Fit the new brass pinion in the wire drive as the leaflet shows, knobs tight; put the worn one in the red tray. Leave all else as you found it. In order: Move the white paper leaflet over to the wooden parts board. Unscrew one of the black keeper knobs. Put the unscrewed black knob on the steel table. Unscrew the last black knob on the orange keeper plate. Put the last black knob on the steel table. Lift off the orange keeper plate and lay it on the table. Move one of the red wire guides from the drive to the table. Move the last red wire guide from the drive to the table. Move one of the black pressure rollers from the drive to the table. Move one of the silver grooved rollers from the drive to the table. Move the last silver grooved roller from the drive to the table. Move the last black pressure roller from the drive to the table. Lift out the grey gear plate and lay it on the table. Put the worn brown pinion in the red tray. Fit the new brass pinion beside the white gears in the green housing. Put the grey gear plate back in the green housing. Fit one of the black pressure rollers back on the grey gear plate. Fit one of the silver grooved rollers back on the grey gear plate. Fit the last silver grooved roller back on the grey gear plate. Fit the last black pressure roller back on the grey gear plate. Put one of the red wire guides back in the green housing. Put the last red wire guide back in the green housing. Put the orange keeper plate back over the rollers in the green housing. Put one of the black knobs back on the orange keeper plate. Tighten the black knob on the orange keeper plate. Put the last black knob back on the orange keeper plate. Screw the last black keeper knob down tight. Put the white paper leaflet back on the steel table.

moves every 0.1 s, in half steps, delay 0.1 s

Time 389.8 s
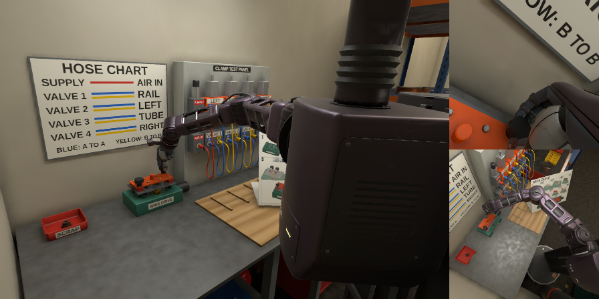C517 R443592481500600499453501588024t512520604i520557606m505558605r492534553l482533548e517527444

R500498497502618499500r500500498l500500498e386492448
R500498497502610499500t502513497r500500498
R500496497502574499500
R501498494t502514497i499493498m499494498r500500498l500501498
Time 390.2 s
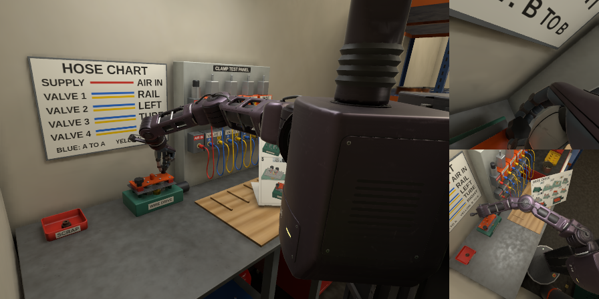C517 R443592482500600500529500596024t511519604i520556606m506557605r492533551l482533546e497527435

R502496496500506500500
hold
R502498496t504514497m500493498r499501498l500501498
R502498496500498500500t502507499i500496499m500496499r500500499l500500499
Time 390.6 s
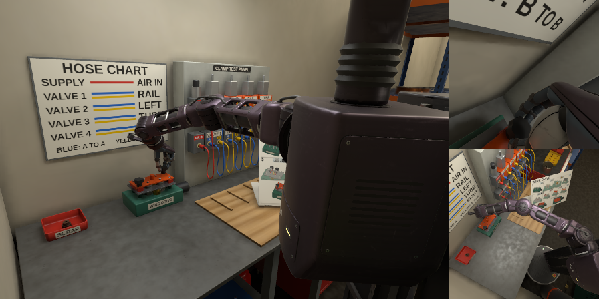C517 R442592481500600500542500591024t511520604i520556606m505557605r492533549l482534544e493528432

R502498496500492500500t500499500i500499500m500499500r500500501l500500501
R502498496500476500500t500497500i500502500m500502500
R502498496500452500500t499496500i499504500m500504500r500500501
R500498497500426500500t500494500i499508500m500507500r500500502l500500501
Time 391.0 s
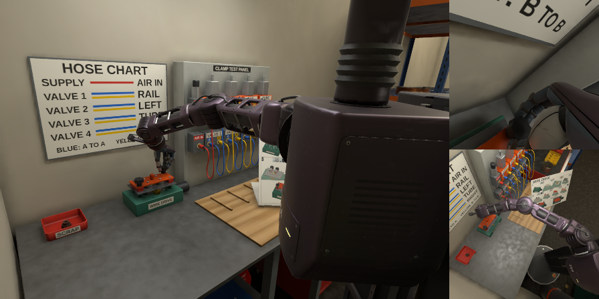C517 R443592481500600500532500595028t511518604i520558606m505559606r492533549l482534545e495528434

R502498499500402500500t501496500i499508499m500506499r500500503l500498502
R503498498498386501500t501498500i500504499m500503499r500500503l500499503
R503498498498380501500t501500500l500500502
R503498498500388503500m500499500r500500502l500500502
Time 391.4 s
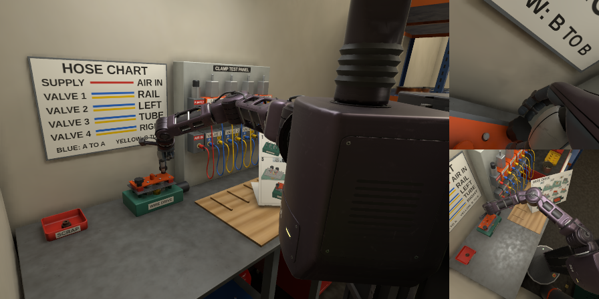C517 R442592481501600500476500597039t512514604i519565605m505565605r492533552l482533547e511526442

R500498497500402503500i500499500r499500503l501499502
R502498499498414501500
R500496500501436502500l500500501
R500496500502466503500l500500501
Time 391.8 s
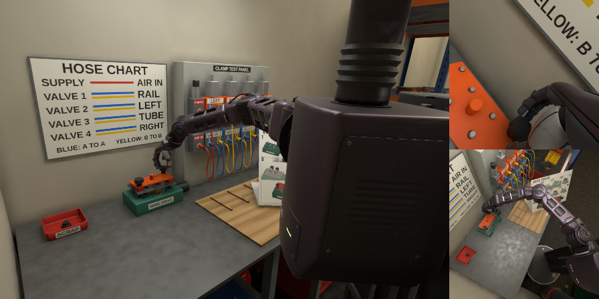C517 R443592481501600500416501554037t512514604i520564605m505564605r491533555l482532549e521527446

hold
hold
hold
Rt501505500i500496500m500496500
R502498499500502500500
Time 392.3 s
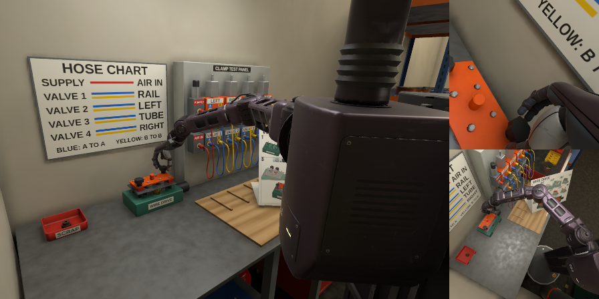C517 R442592481500600500411500546037t512514604i520564605m505564605r491533555l482533550e522527446

R502498499500504500500t500505500i500496500m500496500
R500498497500506500500t500504500i500496500m500496500
R502500496500510500500t500499500i500496500m500496500
R499500496500520500500t500499500i500496500m500496500
